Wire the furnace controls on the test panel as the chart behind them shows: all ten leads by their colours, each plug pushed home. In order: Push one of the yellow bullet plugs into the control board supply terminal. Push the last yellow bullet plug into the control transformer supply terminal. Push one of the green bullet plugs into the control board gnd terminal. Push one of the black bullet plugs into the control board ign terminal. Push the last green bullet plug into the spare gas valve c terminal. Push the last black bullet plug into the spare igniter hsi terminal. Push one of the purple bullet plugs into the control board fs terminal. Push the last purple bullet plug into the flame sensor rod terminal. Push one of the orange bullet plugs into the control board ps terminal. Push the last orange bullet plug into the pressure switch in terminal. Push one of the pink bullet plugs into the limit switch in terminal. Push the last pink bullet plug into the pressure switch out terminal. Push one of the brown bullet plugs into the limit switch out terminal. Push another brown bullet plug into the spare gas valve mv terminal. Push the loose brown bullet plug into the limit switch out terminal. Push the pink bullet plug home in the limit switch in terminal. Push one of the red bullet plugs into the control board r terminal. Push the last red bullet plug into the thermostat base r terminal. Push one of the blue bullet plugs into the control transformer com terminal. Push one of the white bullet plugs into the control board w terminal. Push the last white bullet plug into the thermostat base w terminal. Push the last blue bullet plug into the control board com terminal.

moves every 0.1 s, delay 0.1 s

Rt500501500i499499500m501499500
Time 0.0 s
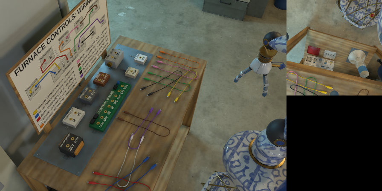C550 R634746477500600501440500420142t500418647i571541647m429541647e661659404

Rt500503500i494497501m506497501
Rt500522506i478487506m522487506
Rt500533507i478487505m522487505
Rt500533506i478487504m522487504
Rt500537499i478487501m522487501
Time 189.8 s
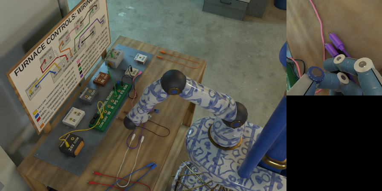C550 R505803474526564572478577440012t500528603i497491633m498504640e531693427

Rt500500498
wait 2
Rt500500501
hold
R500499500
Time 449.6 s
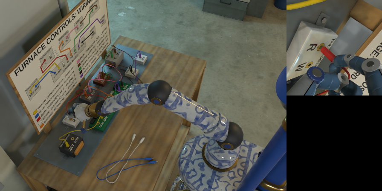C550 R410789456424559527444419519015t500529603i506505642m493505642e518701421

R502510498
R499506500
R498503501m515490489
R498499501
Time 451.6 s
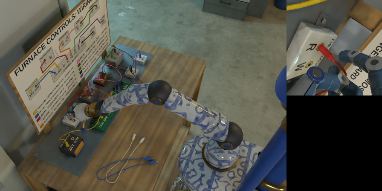C550 R409789456424560526443420519025t500529601i515508646m485508646e518701421

Rm501500500
Rt500500501
R501499500
R507495498
R514489495
R523482490499500498500
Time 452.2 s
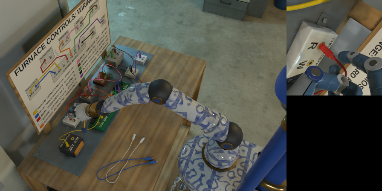C550 R411787455424560526443420519024t500529602i514508646m486507646e519699421

R530479486499500495500
R532478483497500486500
R530480482495499476500
R528483480494498470500
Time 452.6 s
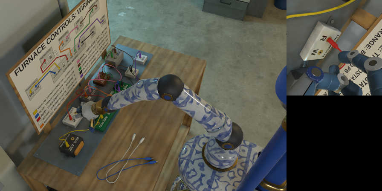C550 R424779449433570524433429521024t500529603i513508646m487508646e526687415

R529486479494497468500
R536489473495496468500
R543492467496495469500
R547496462496494471500
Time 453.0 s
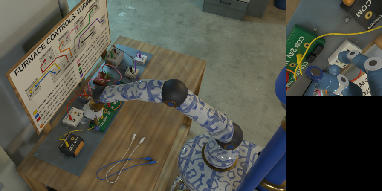C550 R439775438469594515408466520024t500529603i513508646m487508646e528683405

R549500460496494471500
R549503460496493471500
R549506460495493472500
R549511461493493472500
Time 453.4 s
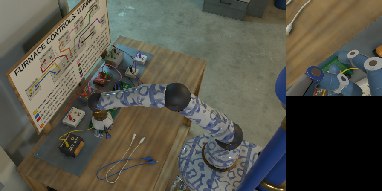C550 R461775421506599509401505511024t500529603i513508646m487508646e530681400

R548515463493494471500
R541519469494496470500
R534520475495499469500
R526520481496501470500
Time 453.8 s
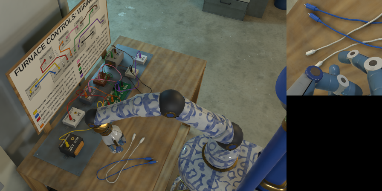C550 R481782407545589502411545502024t500529603i513508646m487508646e525686396

R521520486498501473500
R519521488499501479500
R519521489499502484500
R516518492499502491500
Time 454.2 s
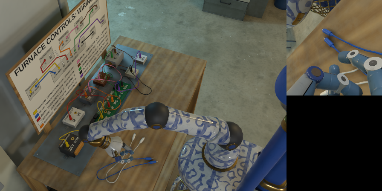C550 R491790401573569499431573502024t500529603i513508646m487508646e514702395

R511514495500501496500
R505507498500500499500
hold
R500500500
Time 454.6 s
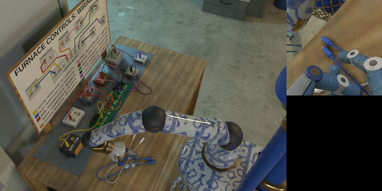C550 R495795399577564498436577502024t500529603i513508646m487508646e512707394

hold
R502500501
R508502505500499503500
R514505508500498505500
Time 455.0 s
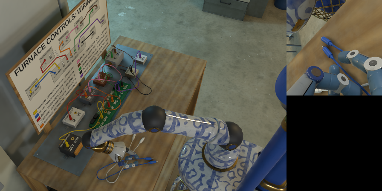C550 R495795399576565498435576502024t500529603i513508646m487508646e512706395

R519510510500497507500
R519514511500497509500
R513514508
R507511504500499503500
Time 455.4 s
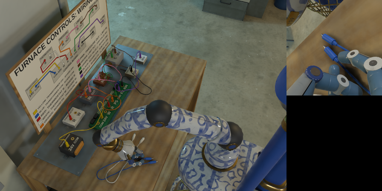C550 R503800403569572501428569499024t500529603i513508646m487508646e516698395

R502507502
Ri500502501m499502501
Ri501505503m498505503
Ri501508504m497508504
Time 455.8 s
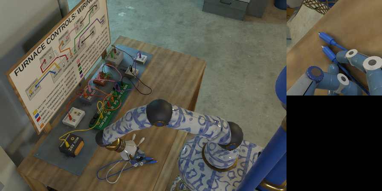C550 R504802404568573501427568499021t500529603i513505645m488505645e517698395

Ri490500499m508500499
Rt500500499i480493488m520492488
hold
Ri486496490m515495490
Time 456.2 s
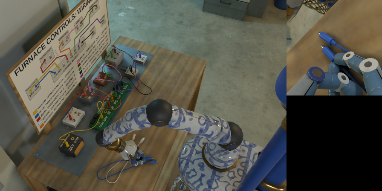C550 R504803404568573501427568499014t500529602i508503645m492503645e517698395

Ri487500494m513499493
Ri488502494
Rt500500501i488501495m512500494
hold
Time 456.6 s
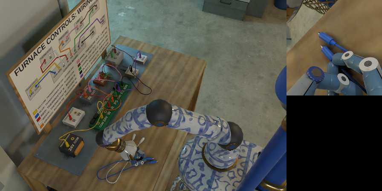C550 R504803404568573501427568499013t500529602i508501644m493502643e516698395

hold
hold
R499492500
R498484500500500501500
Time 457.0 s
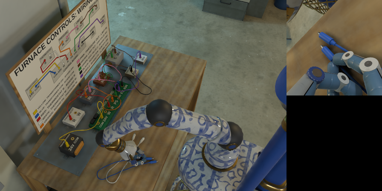C550 R504803404568573501427568499014t500529603i508502644m493502644e516698395

R495475501501500505500
R491470502501500509500
R486470503500500511500
R484475504500499510500
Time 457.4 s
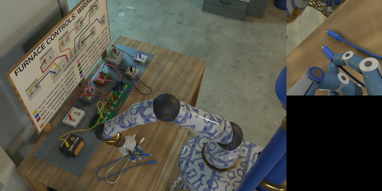C550 R500792405561579502421561499014t500529603i508502644m493502644e522690395

R489485503500499506500
hold
hold
hold
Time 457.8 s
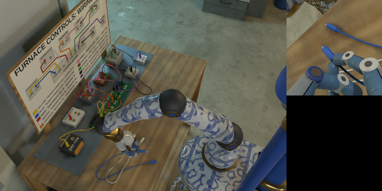C550 R496787406554584502416554498014t500529603i508502644m493502644e526685396

Ri490497495m510496494
Rt500500499i484493488m515493488
Rt500499498
Ri485496489m515496489
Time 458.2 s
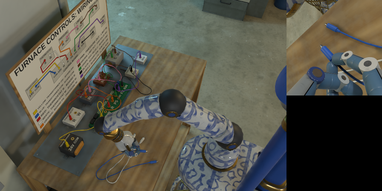C550 R496787406555584502416555498013t500529602i507499643m493499642e526685396

Ri486499492m515499492
hold
Rt500501501
hold
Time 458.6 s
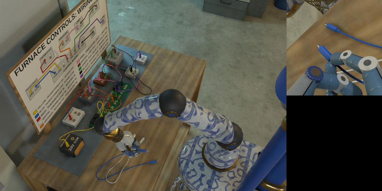C550 R496787406555584502416555498013t500528601i507498642m493498642e526685396

hold
R492488501501500502500
R484476503501501504500
R475468506502501511500
R467466508502501519500
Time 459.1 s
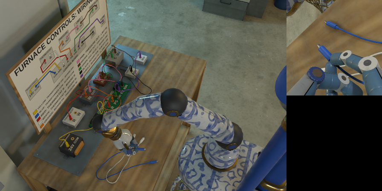C550 R493782406552585503415552499013t500529602i507498642m493498642e528683396

R461468509503501525500
R458474510503502529500
R459482509503502530500e525481498
R460488509503501531500e523483498
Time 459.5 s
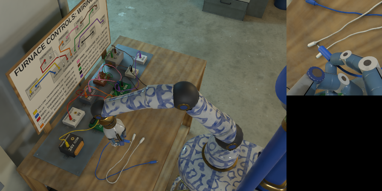C550 R476769410521598505402521503013t500529602i507498642m493498642e537675397

R460492509502501532500e522486500
R461495510502501532500
R461499510501501532500
R458502509501500532500
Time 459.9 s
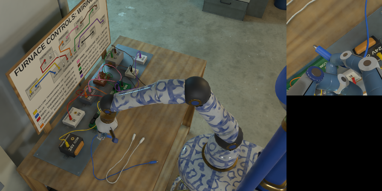C550 R457765414477597508403476505012t500529602i507498642m494498642e545670397

R455504510501500532500
R453507511500501532500
R453510512500501528500
R455514511500501522500
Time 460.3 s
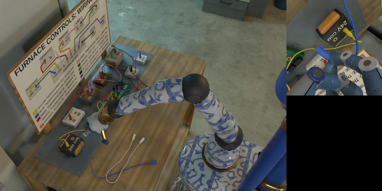C550 R437766418437577509423436505012t500529602i507498642m494499642e543671402

R462518508499501515500
R471519505499500508500
R482517503
R490515502500500502500t500500501
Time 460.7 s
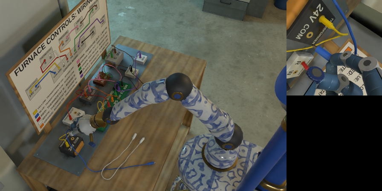C550 R420771422422561510439421507012t500529602i507498642m494499642e531681410

R496510501
hold
Rt500499499
hold
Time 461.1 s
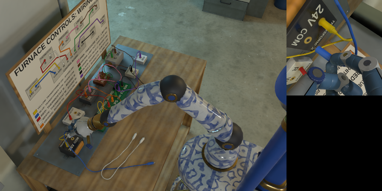C550 R417776422421560510440420507012t500529603i507498642m494499642e528684412

hold
R499506501497500500500
R498512503494500500500
R498513504495500501500
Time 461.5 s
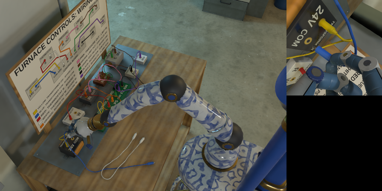C550 R417777422421560509440420508012t500528601i507498642m494499642e528685413

R500510502
R500505500
R498502502
R496503503
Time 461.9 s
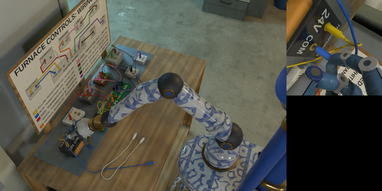C550 R416780423420560506441420512012t500528601i507498642m494499642e526688418

R496503503
R499502501
R502502499
hold
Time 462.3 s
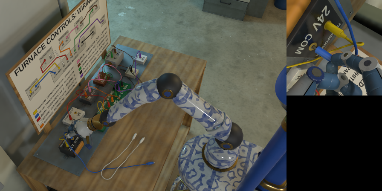C550 R415781424420560506441420512011t500528601i507499642m494500642e525689419

R502503498
hold
hold
hold
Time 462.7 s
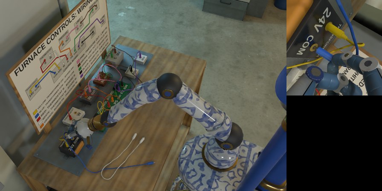C550 R416781424420559506441420512011t500528601i507501642m494501642e526689419

hold
R503502499
R506503499
R507503499
R506504499
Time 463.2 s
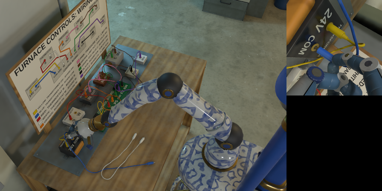C550 R417782424420559506441420511012t500528602i507502643m494502643e526689419

R506508500
R506512500
R506513498
R507512497
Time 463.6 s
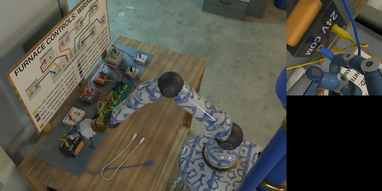C550 R419783424419559506442419511014t500528601i507504643m494505643e527688420

R503510498t500501501
R498506500
R497502500
R497499500t500500499
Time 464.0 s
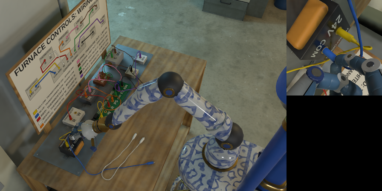C550 R420784423419559507442419511015t500528602i507505644m494506643e526689420

R497496500
R498494500i486496491m514495491
hold
hold
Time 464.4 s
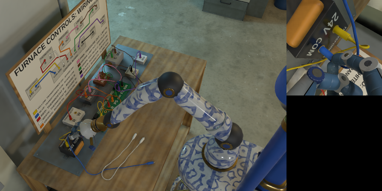C550 R419783423420560506441420512012t500529601i507500642m494500642e527688419

hold
Rt500500501i508505502m493504502
Ri512507502m488507502
Rm489507501
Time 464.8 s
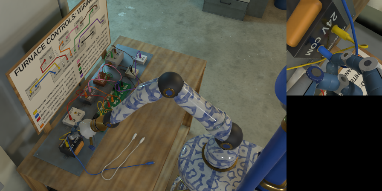C550 R419782423420560506441420512012t500529601i507500642m494500642e527688419

R500500500i510506503m489507503
Rt500500499i501503502m498503502
Ri497502503m502501503
Ri495500502m505500502
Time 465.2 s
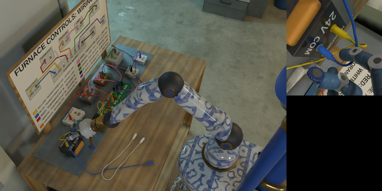C550 R419782423420560506441420512030t500528602i519507645m482508645e527688419

Ri496500501
hold
Rt500500501
hold
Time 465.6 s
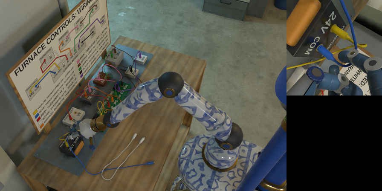C550 R419782423420560506441420512024t500529602i514508647m486508647e527688419

hold
R508494500
R517488499500500499500
R526480498501499497500
R532477498503498492500
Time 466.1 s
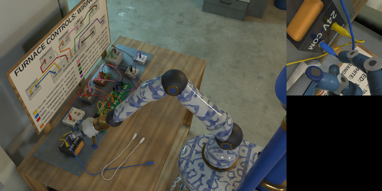C550 R424779423421561506440421511024t500529602i514508647m486508647e530684419

R531479498507496483500
R526482498510494474500
R524485497513491470500
R527487497515487470500
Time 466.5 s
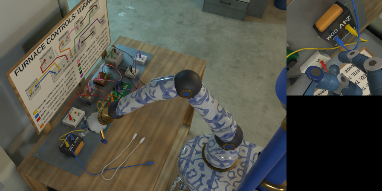C550 R436771422439579509421439498024t500528602i514508647m487508647e539674408

R533491497516482472500
R538495496518478473500
R543498494518475475500
R545502493518474476500
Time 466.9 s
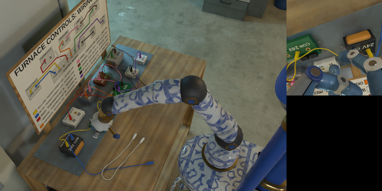C550 R452769421469593518410478462024t500529602i514508647m487508647e542672399

R545506494516473475500
R543510494514473474500
R541516495512474473500
R538522497512476473500
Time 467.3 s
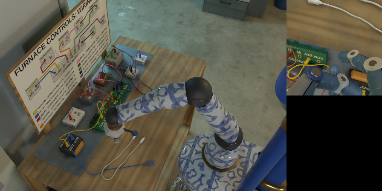C550 R472772418493595531432518429024t500529602i514508647m487508647e545670396

R530526499514481474500
R523527500517487476500
R516525500519493479500
R512522500520498483500
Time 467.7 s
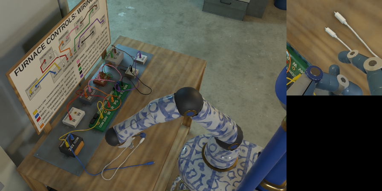C550 R484783419515584552463553424024t500529602i514508647m487508647e538675390

R511521501518501487500
R510522502514502491500
R508520503509501495500
R506516503504501497500
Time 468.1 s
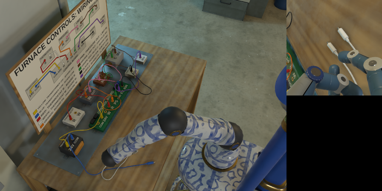C550 R489792420529566569473575440024t500529602i514508647m487508647e526689380

R504509501501500499500
hold
hold
hold
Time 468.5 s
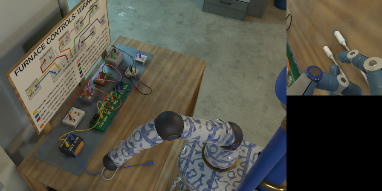C550 R491795420530564571474577441024t500529602i514508647m487508647e524692378

R498503509500502500500
R496507517500503500500
R495512521500504500500
R496515521500505500500
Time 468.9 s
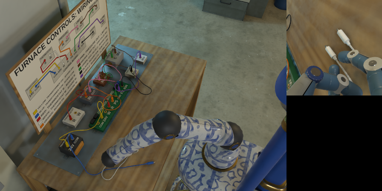C550 R489797425532564570473577442024t500529602i514508647m487508647e522694380

R497515515
R499512507
R500507502
Ri500502500m500502500
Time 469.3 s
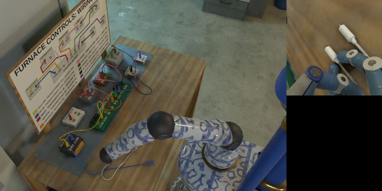C550 R488802430535564568470577443022t500528602i513505646m487505646e518699383

Ri500506501m500506501
Ri500510502m499510502
Ri489502498m510501498
Ri479494488m520493488
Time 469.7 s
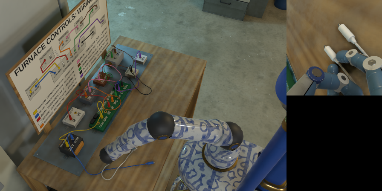C550 R488802430535564568470577443022t500528602i513505646m487505646e517699383

Rt500500499
Ri487497492m514496491
Ri489500494m512500494
hold
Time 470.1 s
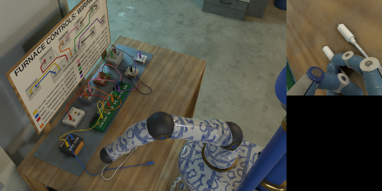C550 R488803430535564568470577443013t500529601i507501643m493501643e517700383

Rt500500501
hold
Rm511500494
hold
hold
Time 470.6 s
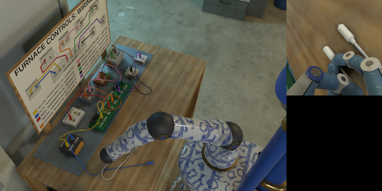C550 R488803430535564568470577443014t500529602i508503643m493502643e517700383

hold
hold
R500492501
R499484502499500501500
R497475505497498504500
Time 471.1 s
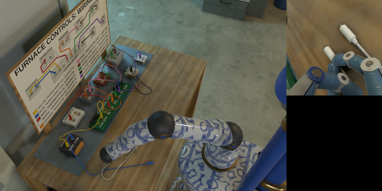C550 R488801430535564568470577443014t500529602i508503643m493503643e518699383

R494469508495496507500
R491470512494495508500
R489475513494495507500
R492485509
